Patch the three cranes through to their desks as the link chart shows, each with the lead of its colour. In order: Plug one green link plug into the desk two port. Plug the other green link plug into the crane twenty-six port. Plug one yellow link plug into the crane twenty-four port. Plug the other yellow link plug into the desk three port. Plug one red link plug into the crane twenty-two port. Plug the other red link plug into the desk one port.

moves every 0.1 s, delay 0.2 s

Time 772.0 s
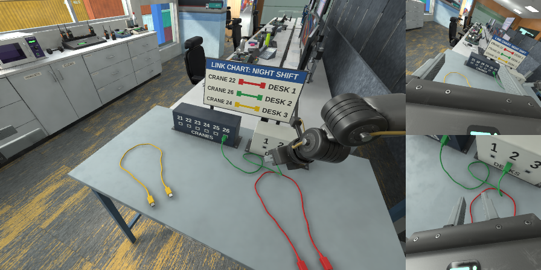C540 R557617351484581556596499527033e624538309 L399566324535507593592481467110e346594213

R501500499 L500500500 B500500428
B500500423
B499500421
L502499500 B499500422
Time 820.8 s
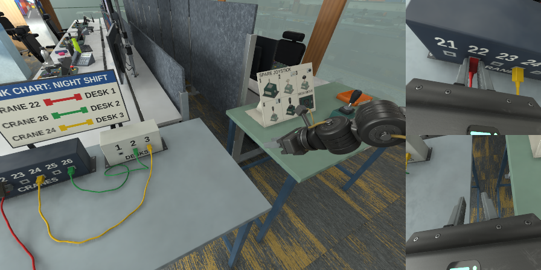C540 R557610364456567560581500559033e641553292 L324640334467567566590500544017e339563232

hold
hold
R500500500
hold
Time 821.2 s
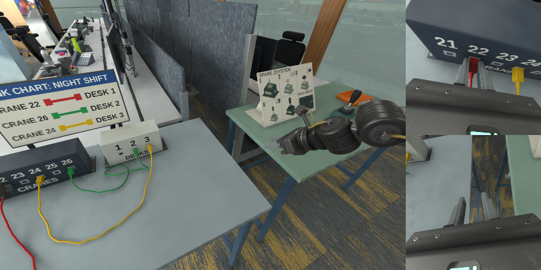C540 R557610364456567560581500559033e641553292 L324640334467567567590500544017e339563232

hold
hold
hold
hold
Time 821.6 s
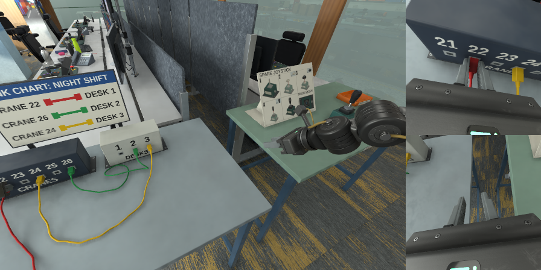C540 R557611364456567560581500559033e641553292 L324640334467567567590500544017e339563232

hold
hold
hold
hold
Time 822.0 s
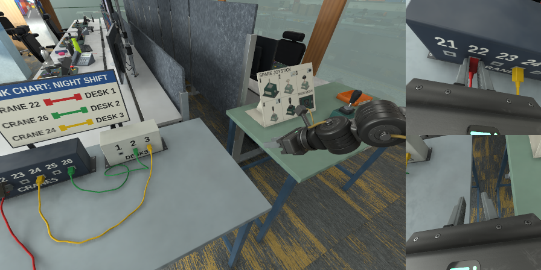C540 R557611364456567560581500559033e641553292 L324640334467567567590500544017e339563232

hold
hold
hold
hold
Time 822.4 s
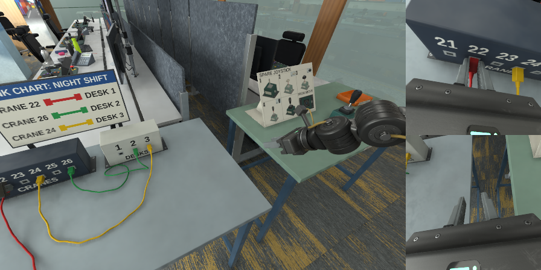C540 R557611364456567560581500559033e641553292 L324640334467567567590500544017e339563232

hold
hold
hold
hold
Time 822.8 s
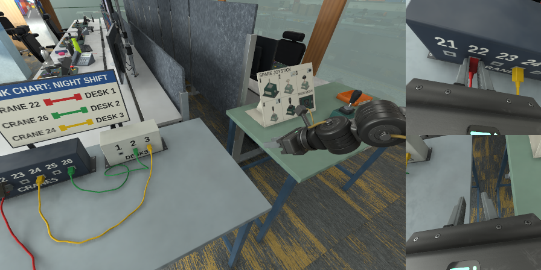C540 R557611364456567560581500559033e641553292 L324640334467567567590500544017e339563232

hold
hold
hold
hold
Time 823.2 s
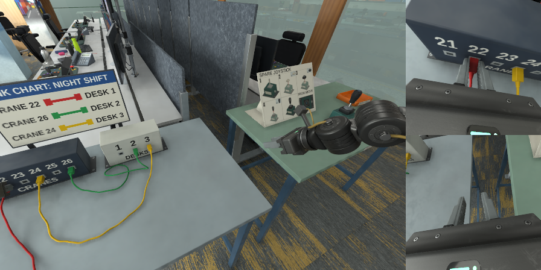C540 R557611364456567560581500559033e641553292 L324640334467567567590500544017e339563232

hold
hold
hold
hold
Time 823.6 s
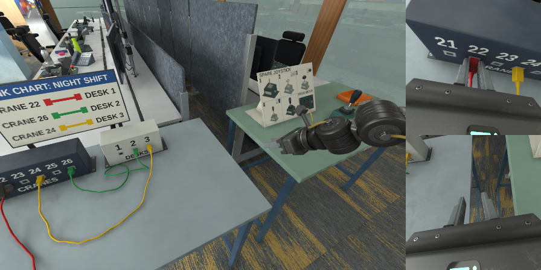C540 R557611364456567560581500559033e641553292 L324640334467567567590500544017e339563232

hold
hold
hold
L501499499500500500516
hold
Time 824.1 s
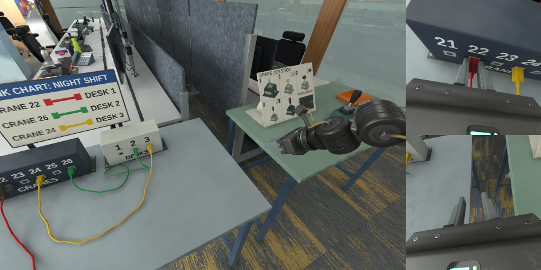C540 R557611364456567560581500559033e641553292 L324640334467567567590500544017e339563232

hold
hold
L500500499
hold
